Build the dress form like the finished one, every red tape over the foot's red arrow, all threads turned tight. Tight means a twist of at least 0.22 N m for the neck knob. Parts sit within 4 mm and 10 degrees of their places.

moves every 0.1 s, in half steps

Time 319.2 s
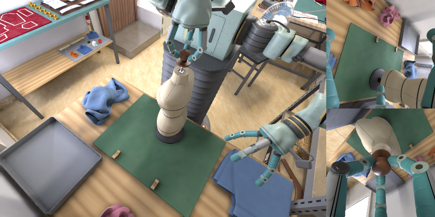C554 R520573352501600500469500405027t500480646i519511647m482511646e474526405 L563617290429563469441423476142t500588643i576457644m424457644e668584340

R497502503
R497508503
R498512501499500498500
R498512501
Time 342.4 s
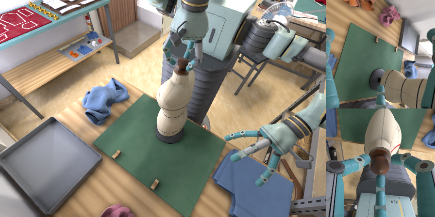C554 R520580352500600500438500578042t500471647i525514647m476514646e472531402 L563617290429563469441423476142t500588643i576457644m424457644e668584340

R499498504498358500500
R499498504498358500500
R499498504498356500500
R499498504500356500500
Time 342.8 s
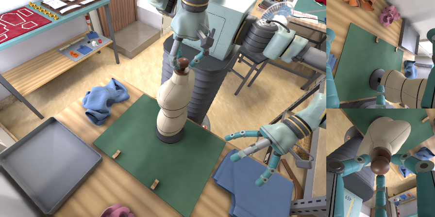C554 R520580352500600500401500512042t500471647i525514647m476514646e472530403 L563617290429563469441423476142t500588643i576457644m424457644e668584340

R499498504500356500500
R499496504500358500500
R499496504500358500500
R499496504500358500500
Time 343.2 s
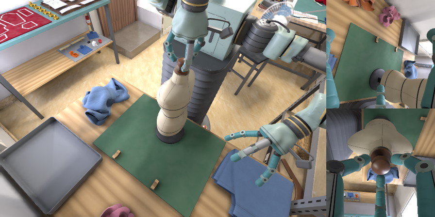C554 R520580352500600500421500439042t500471647i525514647m476514646e472529403 L563617290429563469441423476142t500588643i576457644m424457644e668584340

R499498504500358500500
R499498504500364500500
R499498504500400500500
R499498504498442500500
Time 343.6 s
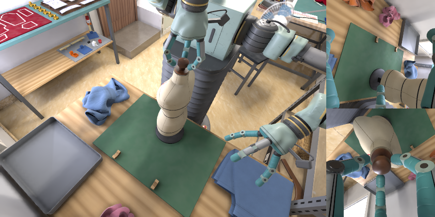C554 R520580352500600500476500403042t500471647i525514647m476514646e472529403 L563617290429563469441423476142t500588643i576457644m424457644e668584340

hold
hold
R499498504500498500500
hold
hold
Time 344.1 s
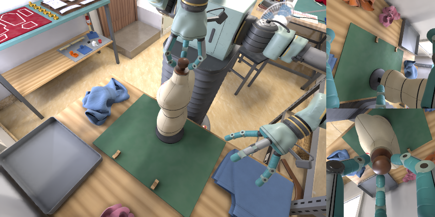C554 R520580352500600500482500402042t500471647i525514647m475514646e472529403 L563617290429563469441423476142t500588643i576457644m424457644e668584340

Rt500505500i496498500m503498500
R501498502500504500500m504498500
Rt500506500i496498500
R501498504500506500500t500505500i496498500m504498500
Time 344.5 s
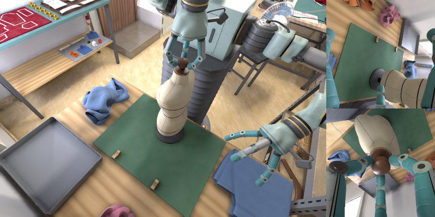C554 R520580352500600500480500402032t500477647i522512647m479512646e472529403 L563617290429563469441423476142t500588643i576457644m424457644e668584340

R499498504500506500500t500505500i496498500m504498500
R499498504500514500500t500501500i500499500
R499498504500548500500t500512494i485491492m514492493e500508494
R499498504500588500500t500524486i470483480m528483481
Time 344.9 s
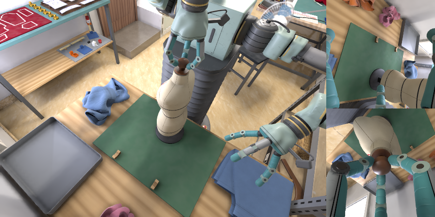C554 R520580352500600500467500406028t500480646i521511646m482512646e472529403 L563617291429563469441423476142t500588643i576457644m424457644e668584340

R499498504500618500500t500533479i460478468m536478470
R499496504500634500500t500527485i466482476m530481478
R499496504500640500500t500522488i470484481m525484483
R499496504500642500500
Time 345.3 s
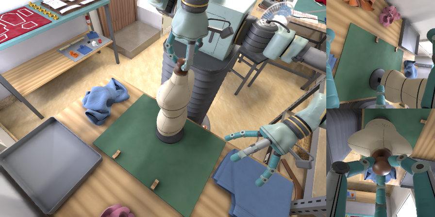C554 R520580352500600500413500450026t500480646i520511646m482511646e472530403 L563617290429563469441423476142t500588643i576457644m424457644e668584340

R499496504500642500500
R499496504500644500500
R499496504500644500500e500508494
R499496504500644500500
